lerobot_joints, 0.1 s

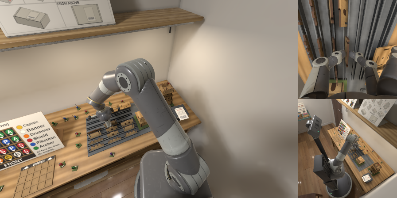R joints -34 42 19 99 -33 50 32, 439 424 887, 0 0 -100, 95 30 0, 6, tips 0 -16 176, 30 125 157, 0 13 178, -30 124 157. Torso joints 780. Base. Camera 17 151 1645, 64 -5 -77, -8 -100 0
{"j1.pos": -33.7, "j2.pos": 42.1, "j3.pos": 19.3, "j4.pos": 98.6, "j5.pos": -32.5, "j6.pos": 49.7, "j7.pos": 32.1, "grip.pos": 4, "thumb_x.pos": 0.0, "thumb_y.pos": -16.4, "thumb_z.pos": 175.5, "index_x.pos": 30.3, "index_y.pos": 124.6, "index_z.pos": 157.0, "middle_x.pos": 0.0, "middle_y.pos": 12.9, "middle_z.pos": 178.0, "ring_x.pos": -30.3, "ring_y.pos": 124.3, "ring_z.pos": 156.8, "t1.pos": 779.9, "forward.pos": 0.0, "left.pos": 0.0, "turn_left.pos": 0.0}

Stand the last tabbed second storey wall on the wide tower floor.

{"j1.pos": -33.7, "j2.pos": 42.2, "j3.pos": 19.3, "j4.pos": 98.5, "j5.pos": -32.5, "j6.pos": 49.7, "j7.pos": 32.1, "grip.pos": 0, "thumb_x.pos": 0.0, "thumb_y.pos": -13.2, "thumb_z.pos": 175.5, "index_x.pos": 30.3, "index_y.pos": 125.2, "index_z.pos": 156.4, "middle_x.pos": 0.0, "middle_y.pos": 7.9, "middle_z.pos": 178.0, "ring_x.pos": -30.3, "ring_y.pos": 124.4, "ring_z.pos": 156.7, "t1.pos": 779.9, "forward.pos": 0.1, "left.pos": 0.0, "turn_left.pos": 0.0}
